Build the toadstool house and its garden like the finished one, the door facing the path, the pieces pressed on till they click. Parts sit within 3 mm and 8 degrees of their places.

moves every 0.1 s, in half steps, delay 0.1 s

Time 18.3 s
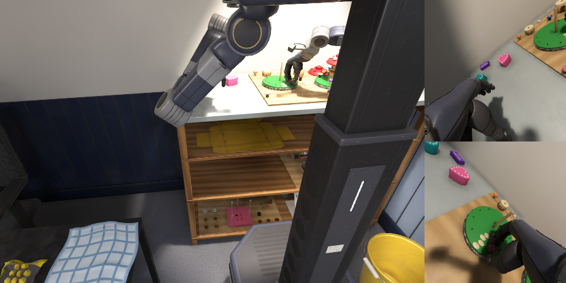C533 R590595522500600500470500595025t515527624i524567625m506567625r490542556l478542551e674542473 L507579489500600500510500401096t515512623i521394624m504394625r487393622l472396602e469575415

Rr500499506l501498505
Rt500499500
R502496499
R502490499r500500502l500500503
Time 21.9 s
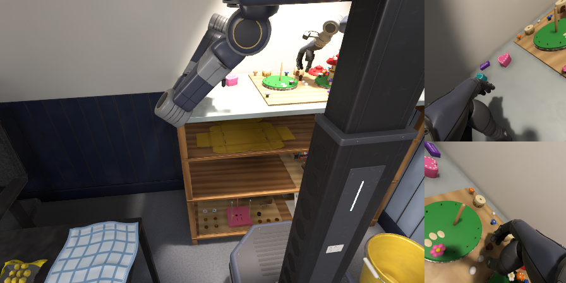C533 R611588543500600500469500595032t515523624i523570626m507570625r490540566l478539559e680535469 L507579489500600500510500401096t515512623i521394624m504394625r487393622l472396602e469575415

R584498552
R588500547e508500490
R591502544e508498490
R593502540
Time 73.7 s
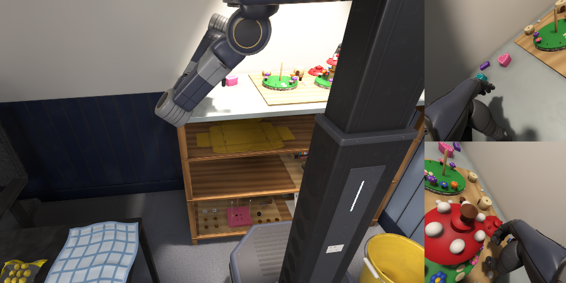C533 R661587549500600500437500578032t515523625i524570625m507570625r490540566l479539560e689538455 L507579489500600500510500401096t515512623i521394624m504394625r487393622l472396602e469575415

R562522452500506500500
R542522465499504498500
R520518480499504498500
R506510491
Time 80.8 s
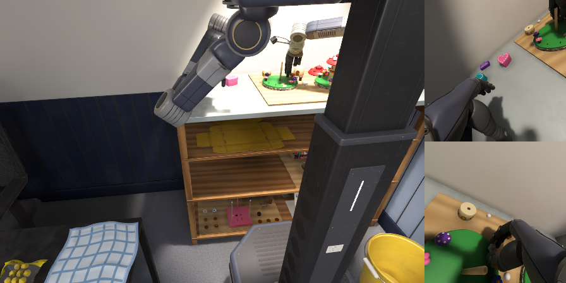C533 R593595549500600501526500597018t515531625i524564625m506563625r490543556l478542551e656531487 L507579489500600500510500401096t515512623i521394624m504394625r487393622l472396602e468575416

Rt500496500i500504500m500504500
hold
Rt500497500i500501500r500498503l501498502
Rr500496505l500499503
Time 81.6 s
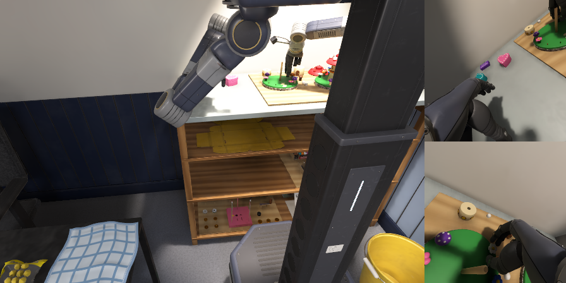C533 R593595549500600500526500597028t515525625i524568625m506568625r490541561l479540556e656531487 L507579489500600500510500401096t515512623i521394624m504394625r487393622l472396602e468575416

R502484499i500496500m500495500
R502484499t500505500i500496500m500495500
R500486500t500505500i500496500m500495500
Rt500505500i500496500m500495500
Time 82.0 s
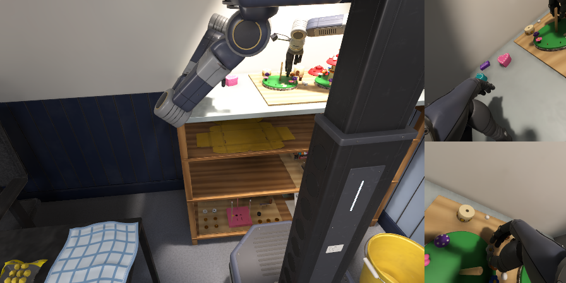C533 R593592549500600500526500597019t515530625i524565625m506564625r490540566l478539559e656529487 L507579489500600500510500401096t515512623i521394624m504394625r487393622l472396602e468575416

R501496497t500505500i500496500m500495500
R501498497t500505500i500496500m500495500
R502500499t500505500i500496500m500495500
R502502499t500505500i500495500m500495500
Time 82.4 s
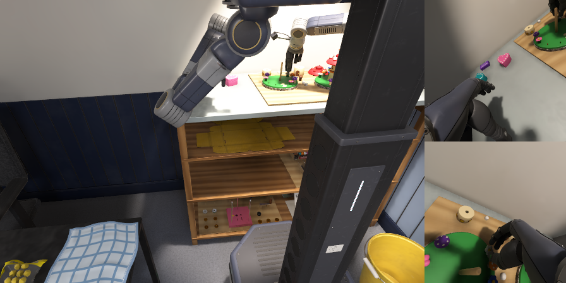C533 R593591550500600500526500597009t515535625i524560625m506558625r490540566l478539559e656529487 L507579489500600500510500401096t515512623i521394624m504394625r487393622l472396602e468575416

R501506497t500505500i500495500m500495500
R501512497t500505500i500495500m500496500
R501514497i500495500e494504502
R502518499t500504498i499499499m500499499e494504502
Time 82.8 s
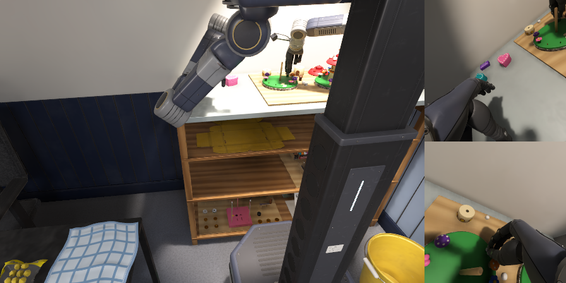C533 R593592550500600501526499597000t515540625i524555625m506552625r490540566l478539559e656530487 L507579489500600500510500401096t515512623i521394624m504394625r487393622l472396602e468575416

R502524499t500510496i499497498m500496498r500500498l501501499e496508501
R503526498t501515494i498495498m500494497r500500497l501500497
Rt501516494m499493497
Rr500500497l501500497
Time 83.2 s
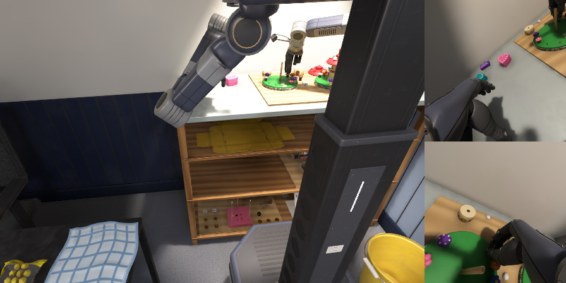C533 R593593549499600501526499597000t515542624i523552624m506550624r490540564l479539558e656530487 L506579488500600500510500401096t515512623i521394624m504394625r487393622l472396602e469574415

Rr500500497l501501497
hold
R504522499r500500497l500500498
R503510498500500500500r500501497l500500498
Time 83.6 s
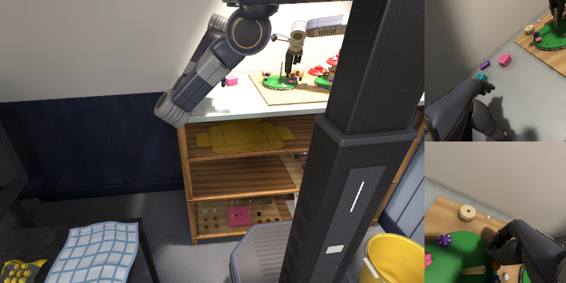C533 R592593549499600501526499597000t515542624i523551625m505549624r490540561l479540554e656530487 L506579488500600500510500401096t515512623i521394624m504394625r487393622l472396602e469575415

R502496499t502515495r500500498
R501488497t501506497i500501499m500501499r500500501l500500501
R503484491503498501500t500491500i501511500m501513500r500499503
R510482475503490501500t500481501i502518501m501519501r500500506l500500504
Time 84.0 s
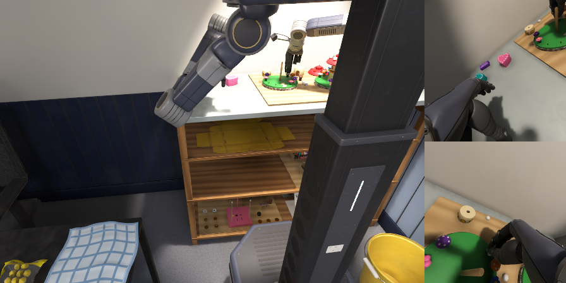C533 R592592550499600501526499597000t515544624i523552625m505550625r490540559l479540553e656529487 L507579489500600500510500401096t515512623i521394624m504394625r487393622l472396602e469575415

R515484461500480500500t500480501m501518501
R523488451500472500500i500510501e555484471
R529492443500468500500i499503500r500500502l500500502
R532494439499464498500r500500502
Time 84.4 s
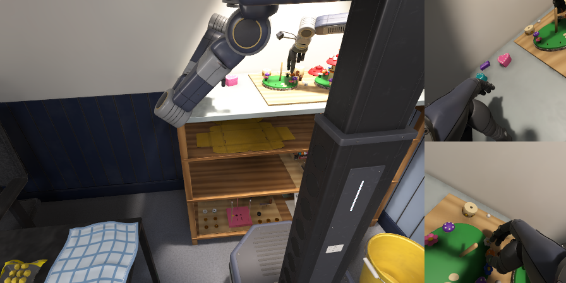C533 R595589542499600502512498599029t515525624i525569626m506569625r490540564l479540557e665527483 L507579489500600500510500401096t515512623i521394624m504394625r487393622l472396602e469575415

R533494440500464500500l500500502
R535496441498464501500e564488441
R538498442497464499500e560480439
R540498445500464500500l500500501e554484433
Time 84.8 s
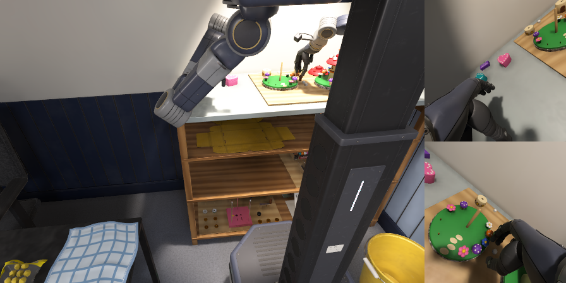C533 R603588529499600501484499599032t515523624i524570626m506570625r490540566l479539559e680525471 L507579489500600500510500401096t515512623i521394624m504394625r487393622l472396602e468575415

R540498448500464500500e552482433
R544498450500464500500e542476429
R548500452500464500500e538470427
R550502456497464499500e530466433
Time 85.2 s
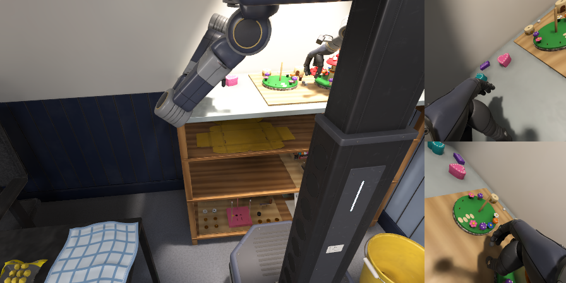C533 R612587517499600501458498591032t515523624i524570626m506570625r490540566l478539560e692520455 L507579489500600500510500401096t515512623i521394624m504394625r487393622l472396602e469575415

R551502457499464498500
R554502462500462500500
R557504463499462498500
R558506464499464498500
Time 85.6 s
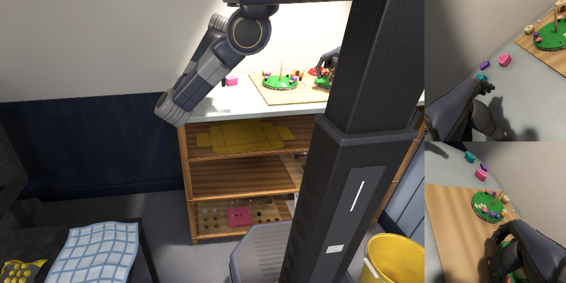C533 R624588508499600500434499575032t515523624i524570626m506570625r490540566l478539560e698515439 L507579489500600500510500401096t515512623i521394624m504394625r487393622l472396602e469575415

R558506464500464500500
R555506467500464500500
R551506472500466500500
R537508480500476500500
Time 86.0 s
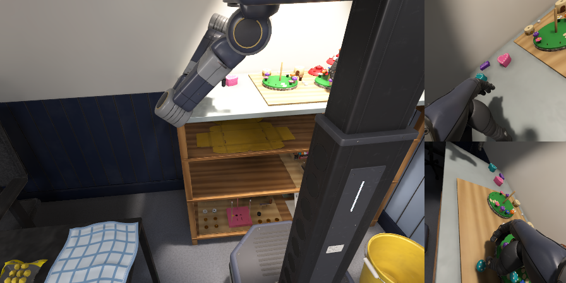C533 R637589501499600500417499555032t515523624i524570626m506570625r490540566l478539560e700524424 L507579489500600500510500401096t515512623i521394624m504394625r487393622l472396602e469575415

R521510489500486500500
R510506493
R502500496499498498500
hold
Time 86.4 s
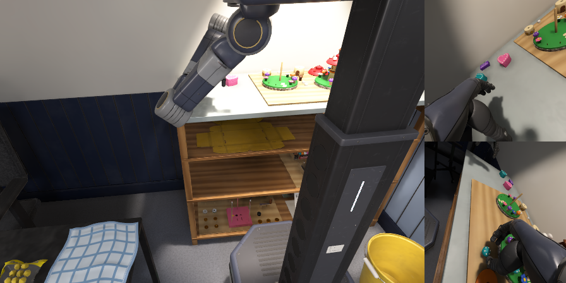C533 R642591498498600500410499544032t515523624i524570626m506570625r490540566l478539560e700528420 L507579489500600500510500401096t515512623i521394624m504394625r487393622l472396602e469575415

hold
R499508498502500499500e499500506
R499518498e499504506
R499526498e499508506
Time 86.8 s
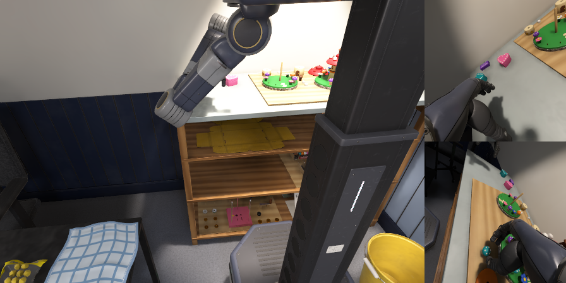C533 R642592498499600500410499544032t515523624i524570626m506570625r490540566l478539560e700528421 L507579489500600500510500401096t515512623i521394624m504394625r487393622l472396602e469575415

R499530498502500499500e497514507
R499524498
R499516498
hold
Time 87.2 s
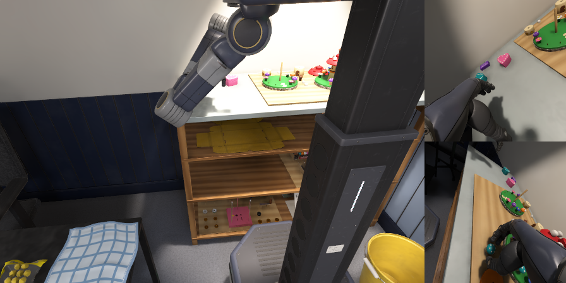C533 R642598498500600500410500544032t515523624i524570626m506570625r490540566l478539560e700530421 L507579489500600500510500401096t515512623i521394624m504394625r487393622l472396602e469575415

R499500498
Rt500504500i500495500m500496500
Ri500494500m500495500
Rt500504500i500494499
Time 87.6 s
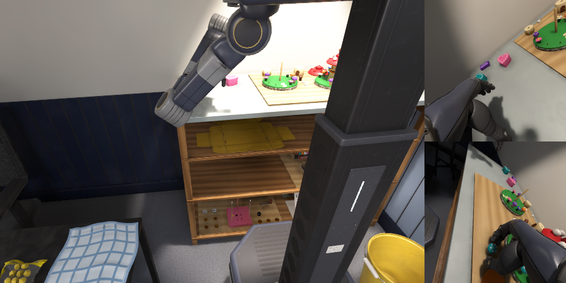C533 R642599498500600501410500544031t515524624i524569626m506570625r490540566l478539560e700531421 L507579489500600500510500401096t515512623i521394624m504394625r487393622l472396602e469575415

Rt500504500i500493499m500495500
Rt500504500i500494500m500495500
Rt500499500i500501500m500495500
Rm500495500
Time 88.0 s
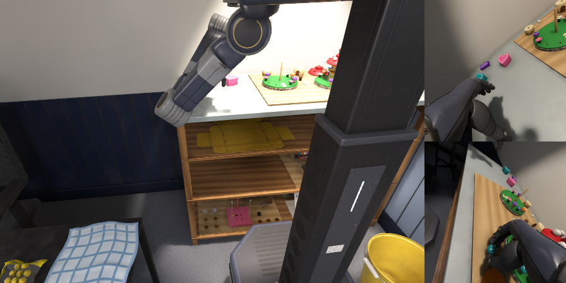C533 R642599498500600501410500544020t515528624i524562626m506563625r490540566l478539560e700531421 L507579489500600500510500401096t515512623i521394624m504394625r487393622l472396602e469575415

Rt500504499i499497499m500499499
Rt501511498i499493499m500498499r500501498l501500499
Rr500500497l501500497
R499498498t500509498i500495499
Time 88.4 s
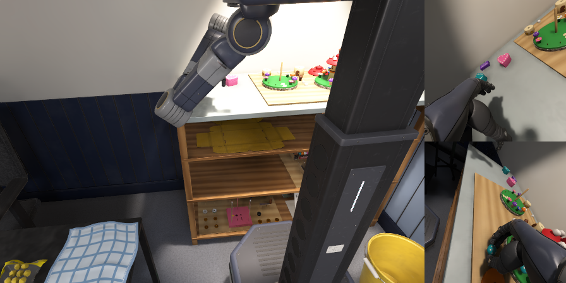C533 R642599498500600501410500544019t515527624i524562625m506561625r490540566l479539560e700531421 L507579489500600500510500401096t515512623i521394624m504394625r487393622l472396602e469575415

R499488498t500509498i499494499m500497499r500500497
R493478500500498500500t501511497i499493498m500496498r500500497l500500498
R478470507500496500500l500500498
R458466516500492500500t502512497i499492498m499495498r500500497l500500498
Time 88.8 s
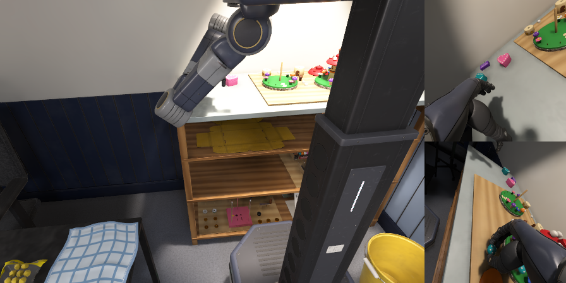C533 R642596498500600501410500543018t514528624i524561626m507562625r491540562l479540556e700530422 L507579489500600500510500401096t515512623i521394624m504394625r487393622l472396602e469575415

R434468524499486498500r500500497l500501498e494482568
R420474531500484500500t502513497l500501498e486478588
R413480535500484500500r500501497l500501498
R410482535500482500500i498492497l500501498
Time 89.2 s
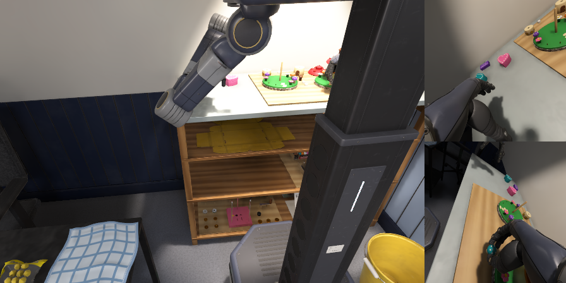C533 R629590504500600500406500535018t515528624i524561626m506561625r491540559l479540554e699526436 L507579489500600500510500401096t515512623i521394624m504394625r487393622l472396602e469575415

R409484533501482502500l500501498
R409486533501482502500t502514496m500495498r499501499e455498589
R410488535502482499500e446492590
R410492535502482499500t503515496i499491497r499502499e440498584
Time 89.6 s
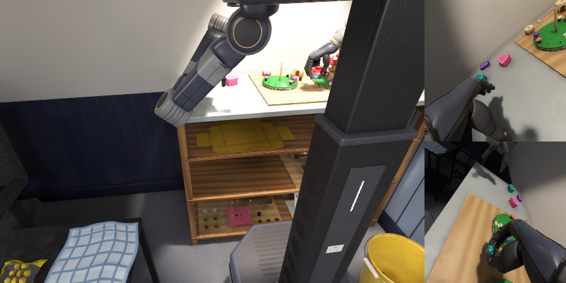C533 R608586512500600500402500521017t514528624i524561626m506560625r491541557l478541551e690525457 L507579489500600500510500401096t515512623i521394624m504394625r487393622l472396602e469574415

R408496534501482502500t503516496e431506581
R409496536501482502500
R410500535501482502500
R412504534500482500500e417514559
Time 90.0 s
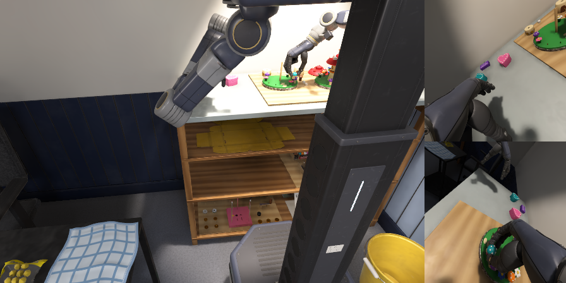C533 R588585521500600500400500507017t515529625i524561626m506560625r490542556l478542551e675526475 L507579489500600500510500401096t515512623i521394624m504394625r487393622l472396602e468575416

R419508529500484500500e416512550
R428512525503486501500e423512539 Le500498500
R452514517503490501500e444514524
R473510510501494502500e467512512
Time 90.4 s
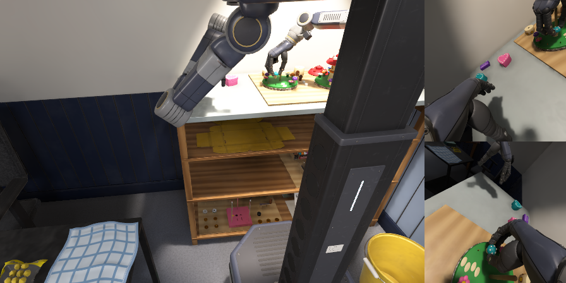C533 R569587528500600500400500494017t515529625i524561626m506560625r490543556l478542551e657528487 L507579489500600500510500401096t515512623i521394624m504394625r487393622l472396602e469574415

R491504504
hold
hold
hold
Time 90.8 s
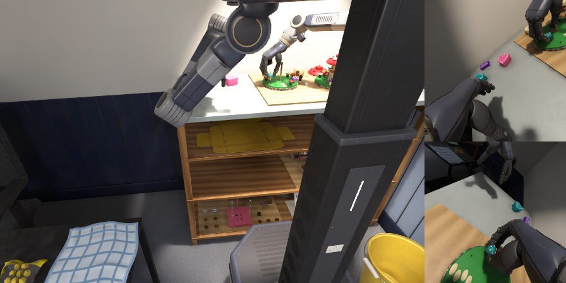C533 R566589530500600500400500491017t515529625i524561626m506560625r490543556l478542551e653530488 L507579489500600500510500401096t515512623i521394624m504394625r487393622l472396602e469574414

R499502498499500496500
R499506498500502493500
R499508498500504488500
R499508498498506487500i498490497
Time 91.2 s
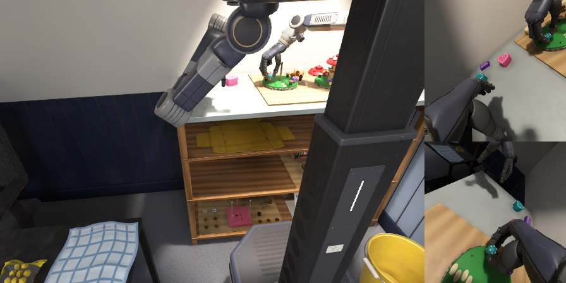C533 R566590530503600500400503492017t515529625i524561626m506560625r490543556l478542551e652529489 L507579489500600500510500401096t515512623i521394624m504394625r487393622l472396602e469574414

R497508499499504491500
R499510498
R501514497502500499500
R502514496t502512497i498492497m500497499
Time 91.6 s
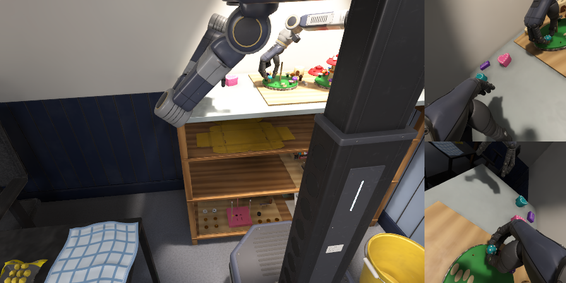C533 R565592530509600499401509495017t515529625i524561626m506560625r490543556l478542551e648528490 L506579489500600500510500401096t515512623i521394624m504394625r487393622l472396602e469574414

R502508496t501504499i499497499m500499500
Rt500499500i500501500m500501500
Rt500498500i500502500m500502500
Rt500497500i500503500m500503500
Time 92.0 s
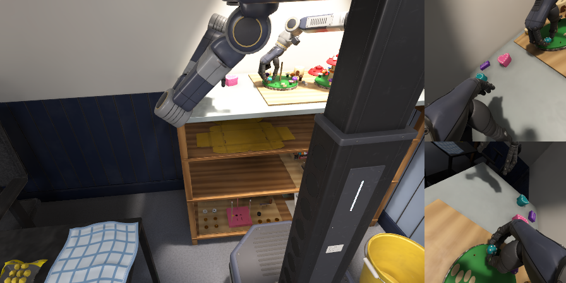C533 R565594530509600500401509495019t515528625i524561626m506561625r490543556l478542551e648529490 L507579489500600500510500401096t515512623i521394624m504394625r487393622l472396602e469574414

R502500499t500496500i500504500m500504500
Ri500507500m500506500r500500503l500499501
Rt501499500i500505500m500504500r500499504l501498505
Rt501501499r500498507l500499504
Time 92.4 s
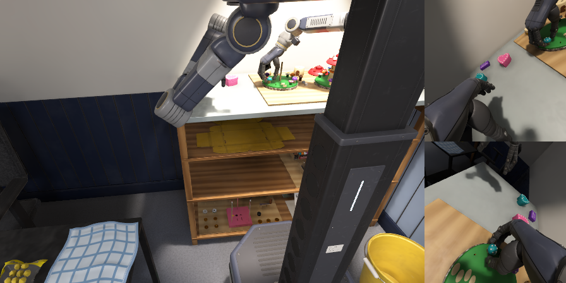C533 R565594530510600500401510495027t514524625i524566626m506566625r490543556l478541551e648529490 L507579489500600500510500401096t515512623i521394624m504394625r487393622l472396602e469574414

Ri500500499r500499504l500499503
Rt500501500r500501503l500500502
Rr500500502
R502496499r500500502l501500502
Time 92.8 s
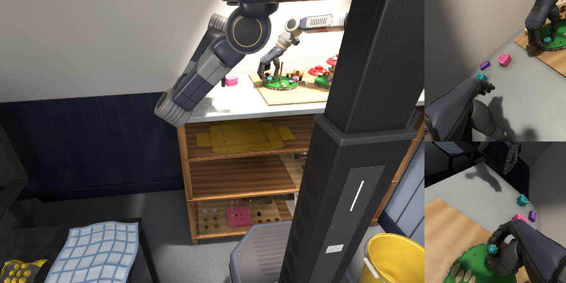C533 R565594530510600500401510495028t515525624i524568625m506568625r490542563l478540556e648529490 L507579489500600500510500401096t515512623i521394624m504394625r487393622l472396602e469574414

R503492498499500503500
R503488498500500507500t500504500i500497500m500496500r500499502l501499503
R504484495501500509500t500505500r500499502
R505480497501500509500t500505500i500497500m500495500e514498496
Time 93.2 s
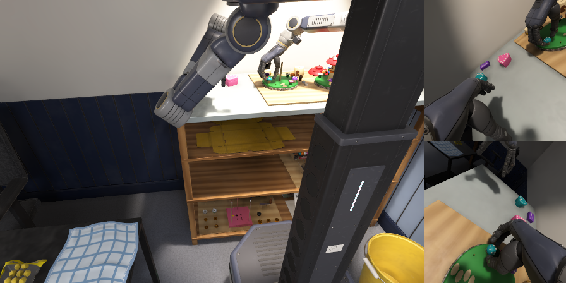C533 R565592530506600500400506495025t515527625i524567625m506566625r490541565l479539559e650529490 L507579489500600500510500401096t515512623i521394624m504394625r487393622l472396602e469574414

R503482498500500507500t500505500i500496500m500495500e511492498
R503488498502500506500t500504500m500495500e509502496
R503490498501500504500t500505500i500496500m500495500e506502498
Rt500505500i500496500m500495500e502502499
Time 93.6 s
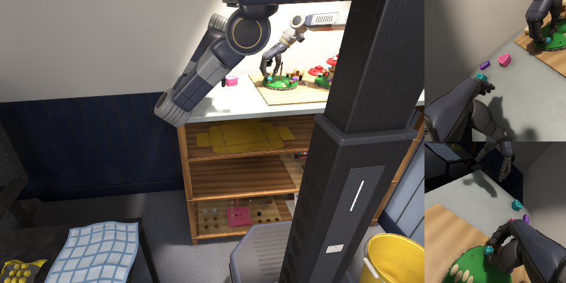C533 R566589529501600500400501495014t515532625i524563625m506560625r490540566l479539560e653529488 L507579489500600500510500401096t515512623i521394624m504394625r487393622l472396602e469575415

Rt500505500i500496500m500495500
R501500497t500505500i500496500m500495500
R501508497t500505500i500496500m500495500
R501512497t499505500i500496500m500495500
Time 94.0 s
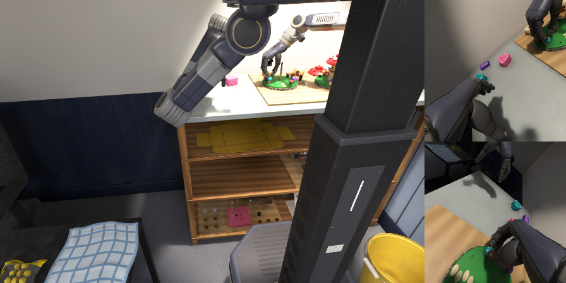C533 R566589529501600500400501495003t516538625i524558625m506554625r490540566l479539560e653529488 L507579489500600500510500401096t515512623i521394624m504394625r487393622l472396602e469575415

R502514499t499504500i500496500m500497500
R502518499i500496500
R503522498i500496500
R506524498t500504499i499500500
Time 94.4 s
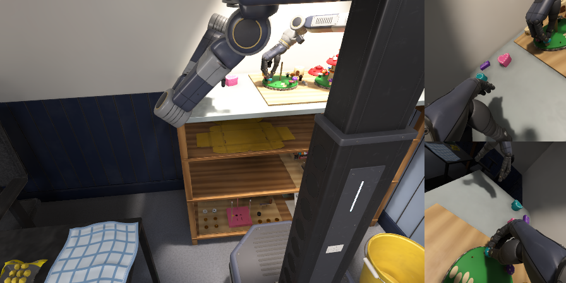C533 R565591529500600500400500495000t515540625i524554625m506550624r490540566l479539560e653531488 L507579488500600500510500401096t515512623i521394624m504394625r487393622l472396602e469575415

R506526498t501510497i499498499m500498500r500500498l500501498
R506526498499500498500t501515494i498496498m500495498r500500497l501500497
Rt501517494i499495498m500494498
Rr500500497l501500497
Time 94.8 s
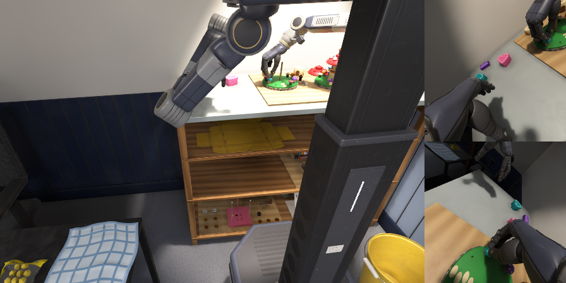C533 R566591530500600501400500495000t516542625i523552625m506549624r490540564l479539558e653531488 L507579488500600500510500401096t515512623i521394624m504394625r487393622l472396602e469575415

R502522496r500500497
R501510497l500500497
R501496497500500500500m499496498r500500498l500500498
R501484497t500506497i499500499m500502499r500501500l501500500e503488501
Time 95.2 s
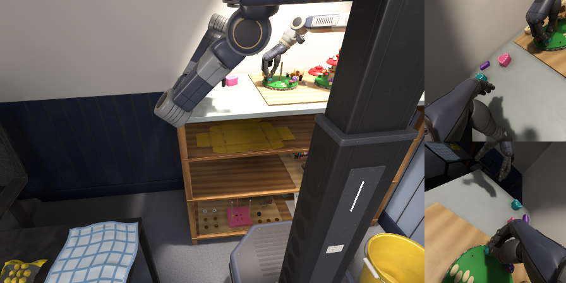C533 R566591530500600501400500495000t516544624i524552625m507549624r490540561l479539555e653531488 L507579489500600500510500401096t515512623i521394624m504394625r487393622l472396602e469575415

R502470499t499491500i500510501m500513501r500500502l500500502e504480499
R507446500502504499500t499480500i501516501m501519501l500501504e506466501
R517428503502510499500t499479501i501515501m500518501r500500502e513456498
R527434511500518500500i500510500r500500502l500500504
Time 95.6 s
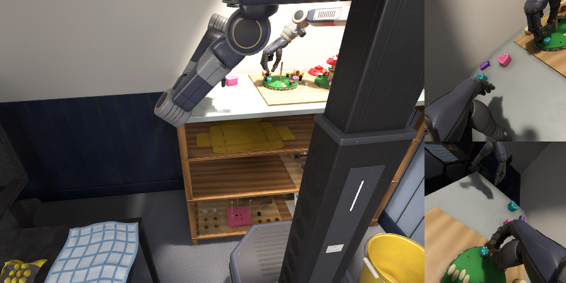C533 R567582530500600501400501498016t515533624i524564626m507563625r490540563l479540557e654526488 L507579489500600500510500401096t515512623i521394624m504394625r487393622l472396602e469575415

R536452519498526501500t500494500r500500502l500500502
R547472524500532500500r500500502
R554484527500534500500r500500502l500499500
R555490526500536500500l500499500e533480481
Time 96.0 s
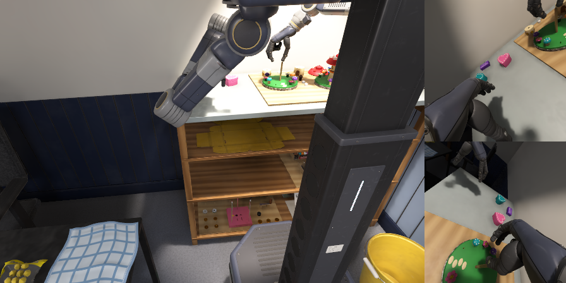C533 R575573535501600501402500519032t515524624i524570625m507570625r490540565l479540559e661519485 L507579489500600500510500401096t515512623i521394624m504394625r487393622l472396602e468575415

R554494527500536500500e528476481
R554496527500536500500e526478481
R554500527500536500500e522484483
R552498528500536500500e523482480
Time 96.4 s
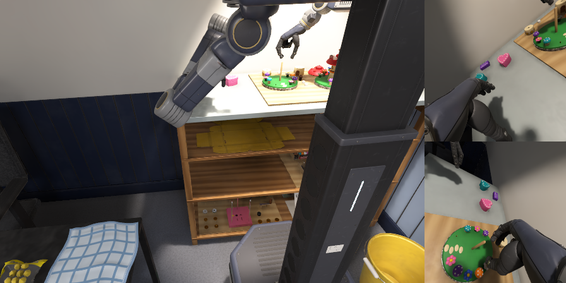C533 R587572542501600500411500545032t515523624i524571625m507570625r490540566l478539559e668514480 L507579489500600500510500401096t515512623i521394624m504394625r487393622l472396602e469575415

R554500527500536500500e518480484
R552500525502536499500e513480487
R552500525502536499500e512476485
R554500527500536500500
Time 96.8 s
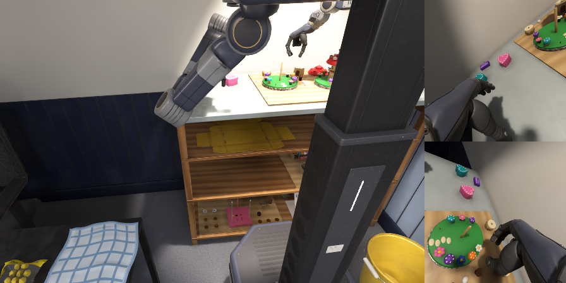C533 R599572548501600500427500568032t515523624i524571625m507570625r490540566l478539559e673510476 L507579489500600500510500401096t515512623i521394624m504394625r487393622l472396602e469574415

R552502528500536500500
R554504527500538500500
R554504527500536500500
R552502528502536499500e502496496
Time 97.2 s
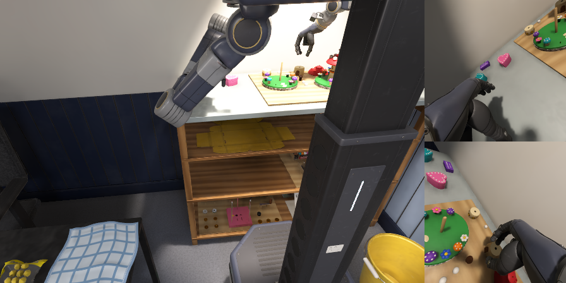C533 R611573555500600500450500586032t515523624i524571625m507570625r490540566l478539559e674505474 L507579489500600500510500401096t515512623i521394624m504394625r487393622l472396602e469575415

R552504528502536499500
R552506525500536500500
R552506525500536500500
R554506527500536500500
